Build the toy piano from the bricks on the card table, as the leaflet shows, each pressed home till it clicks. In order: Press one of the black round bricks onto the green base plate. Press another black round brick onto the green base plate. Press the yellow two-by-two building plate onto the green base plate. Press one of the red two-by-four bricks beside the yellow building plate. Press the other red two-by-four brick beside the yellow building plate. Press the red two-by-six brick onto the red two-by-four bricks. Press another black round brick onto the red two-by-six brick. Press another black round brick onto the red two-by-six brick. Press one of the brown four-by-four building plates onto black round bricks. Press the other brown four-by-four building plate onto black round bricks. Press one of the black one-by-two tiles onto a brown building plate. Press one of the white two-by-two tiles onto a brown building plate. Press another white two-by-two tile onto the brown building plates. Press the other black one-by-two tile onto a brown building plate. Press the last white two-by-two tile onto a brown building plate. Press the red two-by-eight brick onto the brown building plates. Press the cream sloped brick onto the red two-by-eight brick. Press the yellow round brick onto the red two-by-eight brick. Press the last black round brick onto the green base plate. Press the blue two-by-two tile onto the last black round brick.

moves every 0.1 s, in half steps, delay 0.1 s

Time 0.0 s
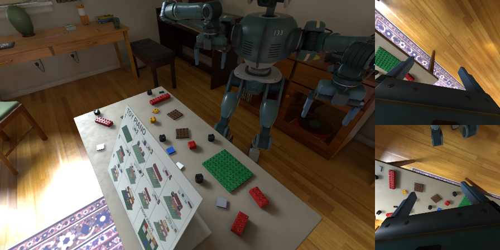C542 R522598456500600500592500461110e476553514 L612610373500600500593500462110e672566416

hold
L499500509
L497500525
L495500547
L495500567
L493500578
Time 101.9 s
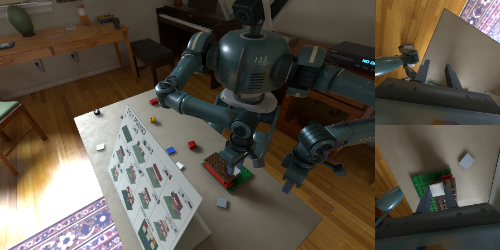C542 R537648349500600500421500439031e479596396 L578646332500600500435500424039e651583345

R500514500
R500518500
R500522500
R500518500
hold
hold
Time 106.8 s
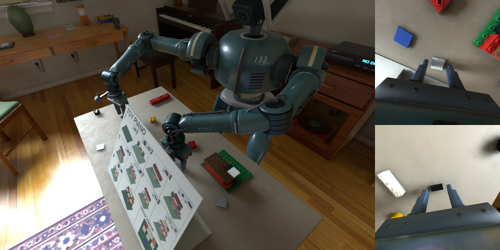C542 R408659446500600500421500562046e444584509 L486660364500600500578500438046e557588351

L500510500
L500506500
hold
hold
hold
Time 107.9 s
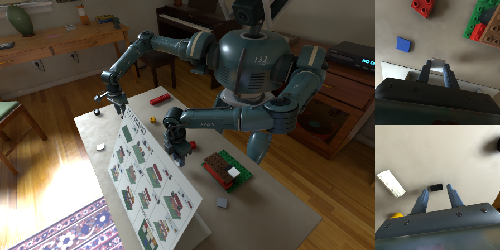C542 R408659446500600500421500562046e444584509 L489649363500600500551500414031e561583348

L574442490499590498500e563464459
L588466488499590498500e578470458
L594482488502588499500
L598496486501590497500
L597502484499590498500
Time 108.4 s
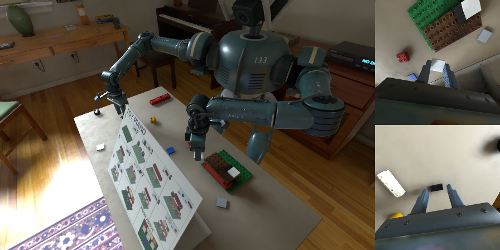C542 R408659446500600500421500562046e444584509 L511640360499600500472500404031e582577337

L594512488499586498500e586504474
L586516489502580499500e579506481
L562522492502562499500e556510488
R500502500e498504501 L537526496502540499500
Re501508502 L514518498499518498500
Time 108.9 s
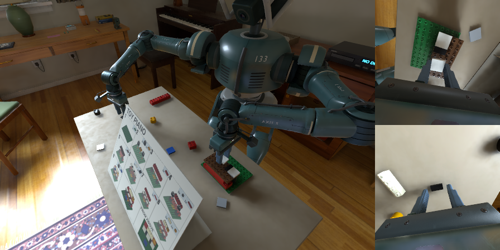C542 R408659446500600500421500562046e444583509 L529645358499600500422500438031e599580333

L504506499499506498500
hold
L500500500
hold
L499502498
L499502496500502500500
L499506496
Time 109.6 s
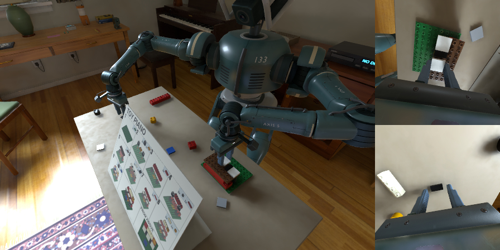C542 R408659446500600500421500562046e444584509 L530646357500600500420500440031e599581333

L499512498
L500514500
L500514500
L500514500
L500518500
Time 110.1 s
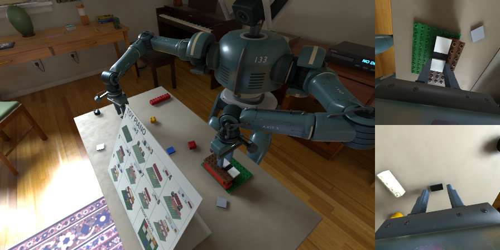C542 R408659446500600500421500562046e444584509 L530648357500600500420500441031e599582333

L500518500
hold
hold
L500508500
L500502500502500499510
L500502500502500499506
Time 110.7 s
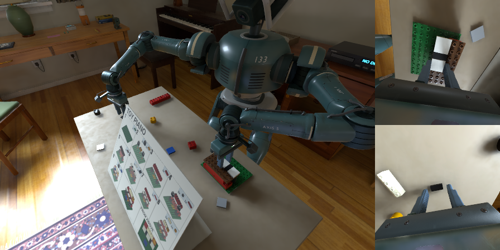C542 R408659446500600500421500562046e444584509 L530648357499600499420499441031e600582333

hold
hold
L501500502
L501494502
L501486502
L500486500
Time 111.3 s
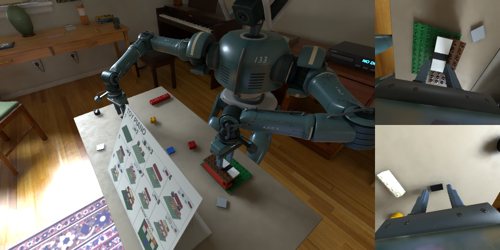C542 R408659446500600500421500562046e444584509 L529647357500600500420500441037e600582333

L500492500500500500476
L500498500
L500502500
R502504499500502500500 L500510500e500494500
R503510497500504500500 L500514500e500498500
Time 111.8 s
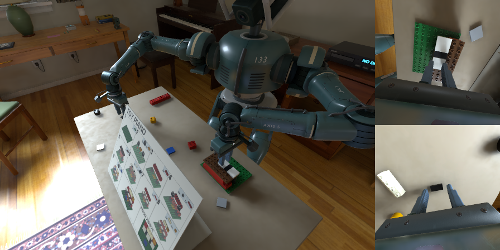C542 R408659446500600500421500562046e444584509 L530646357500600500420500441013e600581333

R503512497 L500516500
R501512497500500500472 L500516500
R500510500 L500518500
hold
hold
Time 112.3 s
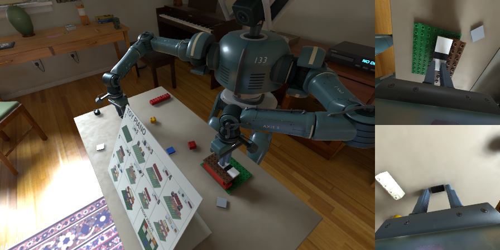C542 R409662446500600500422500563032e444585509 L530648357499600500420499441012e599581333

hold
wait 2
L500508500
R499498498 L502500499
R501480497500496500500 L507488495
R509458494500492500500 L516474491
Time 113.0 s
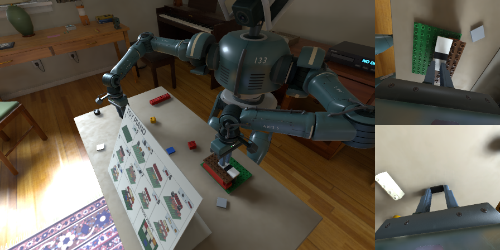C542 R409661446500600500422500562031e444585509 L530647357500600500420500441013e600581333

R529442480500484500500 L539464480
R552440464500478500500 L566462465500500500540
R579452444500472500500 L586462452500500500540
R596468433502468499500 L598464448500500500540e613484513
R604482426502466499500 L602466444499500498533
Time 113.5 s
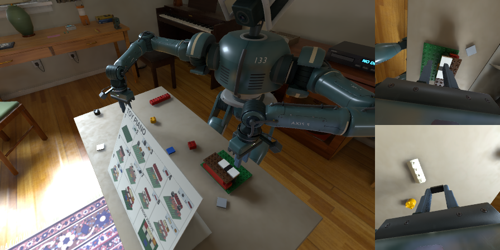C542 R424648435500600500411500545031e443585507 L547637348499600500420499441036e621577334

R607490422500466500500 L606466442
R607496424500468500500 L605466445
R606496425499468498500 L602466444
R606496425499468498500e469522407 L601468446
R606494425500468500500e473520395 L592472450
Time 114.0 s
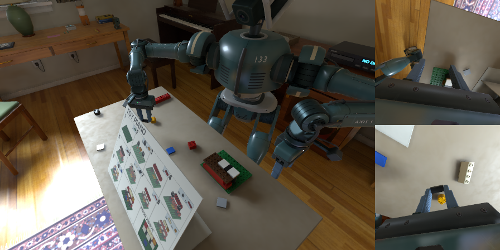C542 R452646415500600500401500516031e435590489 L575629333500600500420500441060e649578344

R606494425500466500500e480518376 L572478460
R604496426500468500500 L551484471
R604496426499468498500 L526492485
R607494424499466498500
R607494422500466500500
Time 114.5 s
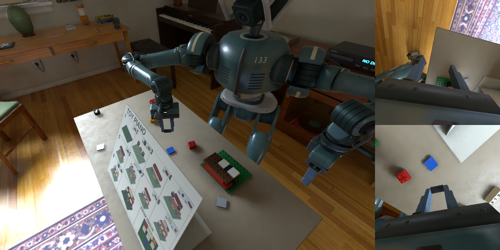C542 R480644396500600500401500486031e433595455 L586625327500600500420500441060e657579350

R606494425500468500500
R606494425500468500500
R607494424499468498500
R607496424499468498500 L500500500
R605498428499468498500
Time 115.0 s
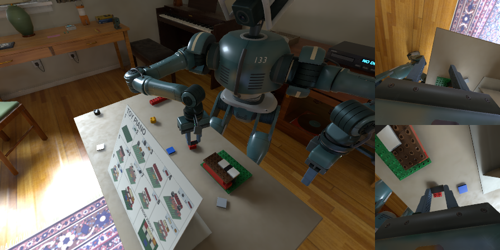C542 R507643376500600501409500458031e448597421 L586625327500600500420500441060e657579349

R596502433499470498500
R581508444497474499500
R553516461497482499500
R532522477498488501500
R511518491
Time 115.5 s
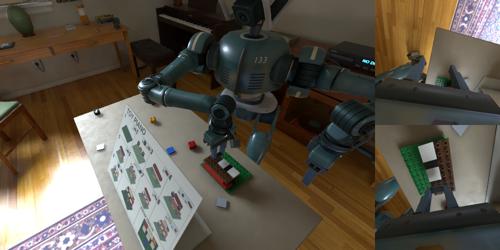C542 R525646364499600500419500441031e464598406 L586625327500600500420500441060e657579349

hold
hold
hold
R497500499
R497502497
R497506499499502498500
